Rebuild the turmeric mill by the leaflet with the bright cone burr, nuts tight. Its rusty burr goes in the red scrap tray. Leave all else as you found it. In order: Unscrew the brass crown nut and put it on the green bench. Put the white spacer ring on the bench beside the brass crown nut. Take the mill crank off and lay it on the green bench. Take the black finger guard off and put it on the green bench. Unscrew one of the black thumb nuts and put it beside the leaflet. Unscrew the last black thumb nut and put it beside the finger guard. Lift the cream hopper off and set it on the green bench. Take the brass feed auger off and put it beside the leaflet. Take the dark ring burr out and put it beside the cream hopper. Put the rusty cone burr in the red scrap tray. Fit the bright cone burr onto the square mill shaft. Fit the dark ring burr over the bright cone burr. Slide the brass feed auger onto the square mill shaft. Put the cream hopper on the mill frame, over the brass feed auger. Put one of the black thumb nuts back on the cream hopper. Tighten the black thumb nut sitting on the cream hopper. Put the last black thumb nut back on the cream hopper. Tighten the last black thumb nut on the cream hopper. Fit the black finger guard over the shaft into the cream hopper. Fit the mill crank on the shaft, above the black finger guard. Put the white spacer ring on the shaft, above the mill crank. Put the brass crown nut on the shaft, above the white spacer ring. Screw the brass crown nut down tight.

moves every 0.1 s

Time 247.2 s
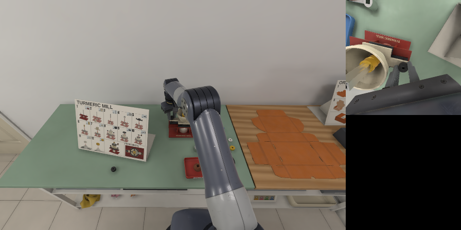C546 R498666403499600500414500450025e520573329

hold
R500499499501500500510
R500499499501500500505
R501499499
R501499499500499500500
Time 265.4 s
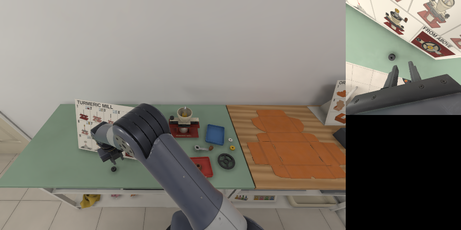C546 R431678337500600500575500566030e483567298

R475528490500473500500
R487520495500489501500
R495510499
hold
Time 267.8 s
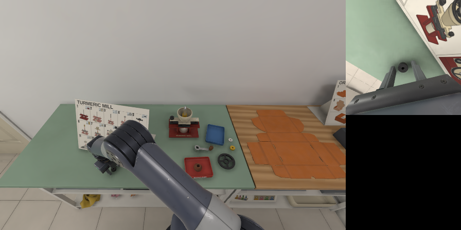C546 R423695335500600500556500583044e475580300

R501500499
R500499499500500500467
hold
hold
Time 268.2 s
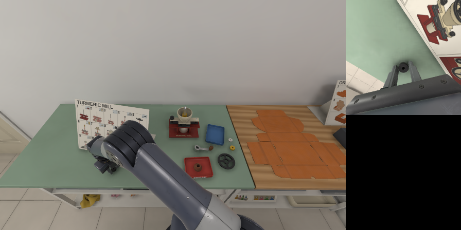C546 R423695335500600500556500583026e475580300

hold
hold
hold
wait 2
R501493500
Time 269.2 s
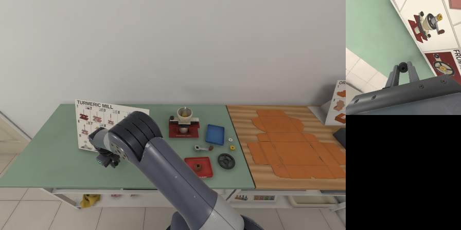C546 R429682339500600500546500589024e480572299

R538462522500480500500
R542464524500478500500
R543467524500478499500
R544468525500478499500
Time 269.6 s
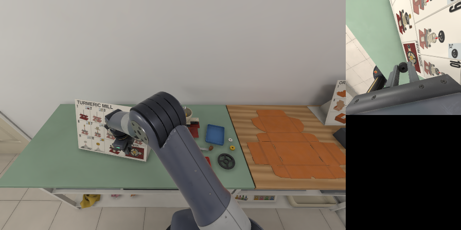C546 R445669348500600500518500598024e493559301

R544469525500478499500
R545470526500477500500
R546472526500477500500
R547473526500478499500
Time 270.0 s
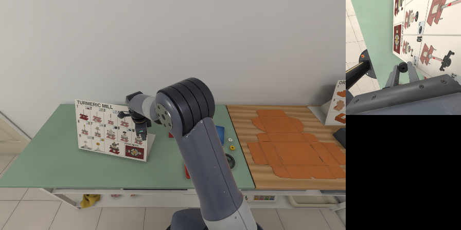C546 R467654361499600500479500598024e507552303

R546474526500478499500
R547475527501478500500
R548477527501478500500
R548478527500478499500
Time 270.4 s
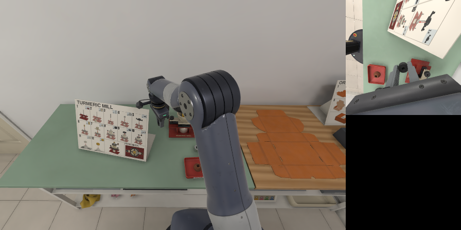C546 R487644374499600500448499585024e518548305

R549479528500478499500
R550481528500478500500
R551484528500477500500
R551488528501477499500
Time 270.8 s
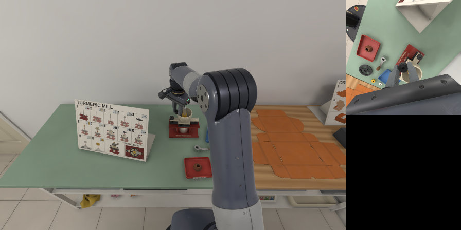C546 R509636387499600500422499563024e527549309

R551492528501478499500
R550500528500478500500
R549509527500478500500
R541523523501479500500
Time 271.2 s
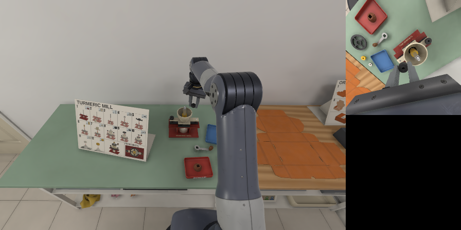C546 R530638399499600500406499533024e536555318

R529533516501482500500
R516531508501489500500
R507522502
R502511499
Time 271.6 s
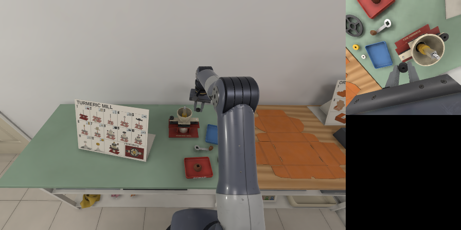C546 R536650403499600500402499520024e540561324

R501503499500500499500
R500499499
hold
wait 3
R500499498
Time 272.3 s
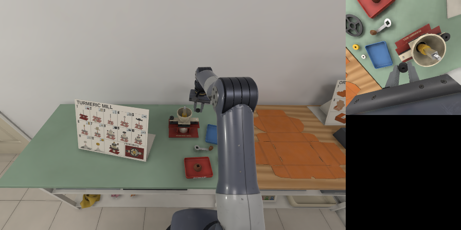C546 R536651403500600500402500520024e540562324

hold
hold
hold
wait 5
R501504499500500501500
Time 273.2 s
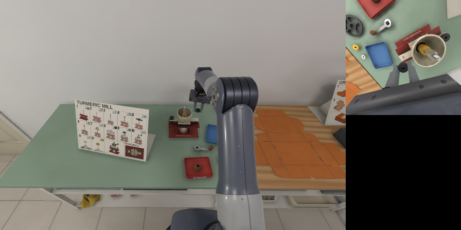C546 R536651403499600500402499520024e540562324

R501511499
R501521499
R501527499
R501525499501499500500
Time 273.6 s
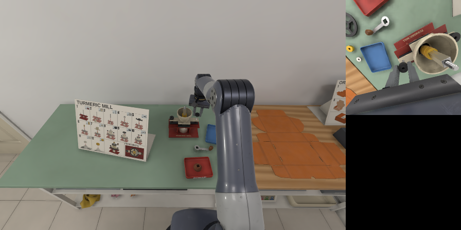C546 R536661403499600500402499520024e540565327

R501518499
R500512499
R500506499
R500503499
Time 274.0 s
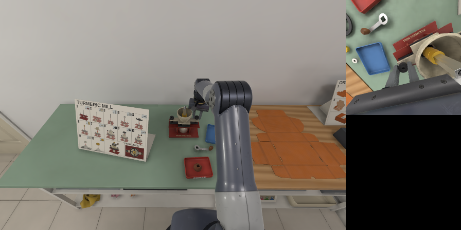C546 R536665403499600501402499520024e540567328

R501501499
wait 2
R501501499500525500500
R501501499500550501500
R501501499500559501500
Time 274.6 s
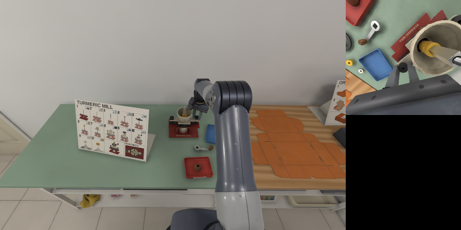C546 R536665403499600501415499553024e540567328

R501501499499559501500
R501501499499559501500
R501501499500559501500
R500501499500559501500
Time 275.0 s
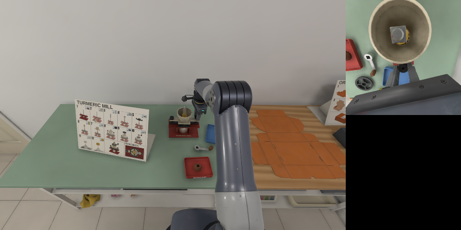C546 R536665403499600501477499597024e540567328

R500501500500559501500
R500501500500560501500
R501501500500560501500
R501501500500560502500
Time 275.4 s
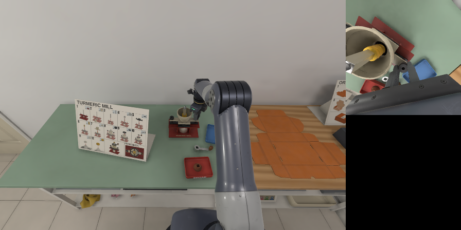C546 R536666403500600501570500572024e539567329

R501501500500559502500
R501501500500559501500
R501500500500560501500
R501500500500559501500
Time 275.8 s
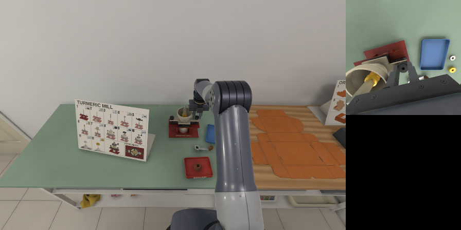C546 R536666403500600501600501491024e540567328

R501500500500559502500
R501500500500560502500
R501500500500559501500
R501500500500559501500
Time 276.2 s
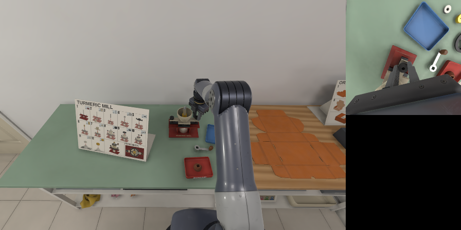C546 R536666403499600500556500417024e539567328

R502499500500560501500
R502499500500558501500
R502498500500559501500
R502498500500559501500
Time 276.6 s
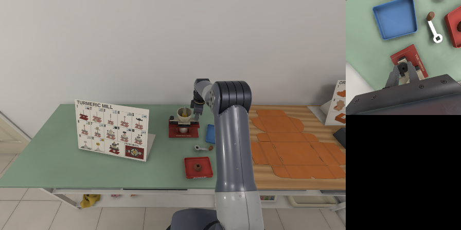C546 R536666403499600500469500405024e540567328

R502497500500558501500
R502497499500560501500
R502496499500556501500
R502496499500535501500
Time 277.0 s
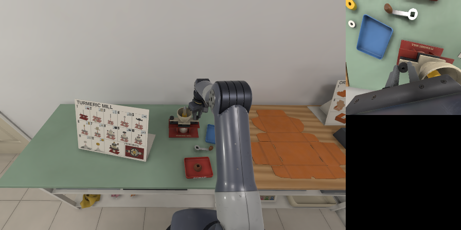C546 R536666403499600500412499453024e540567328

hold
R501496499500503500500
hold
hold
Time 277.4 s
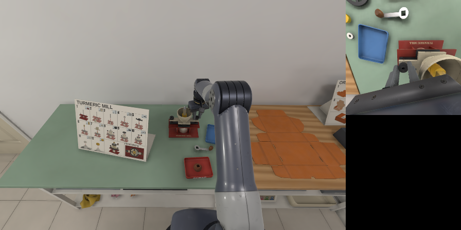C546 R536666403499600500404499472024e540567328

R501496499500500501510
R502496499500500501506
R501498499500500500500
hold
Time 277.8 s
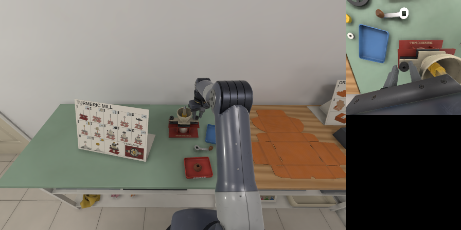C546 R536665403498600501404499472030e540567328

R500500499500496500500
R501501499500475500500
R502502499500453500500
R501501499501443499500
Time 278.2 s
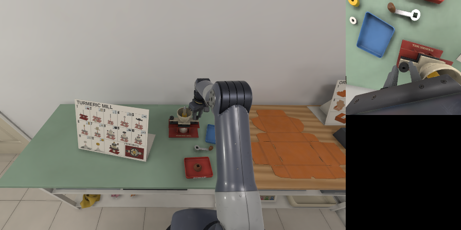C546 R536666403498600500421499439030e540567328

R501500499501442499500
R500499498500441500500
R500499499500442500500
R501499499501442500500
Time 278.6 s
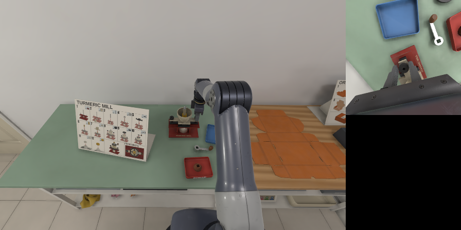C546 R536666403499600500498500400030e540567328

R501499499501442500500
R501499499501441499500
R500499499501442499500
R500499499500441500500
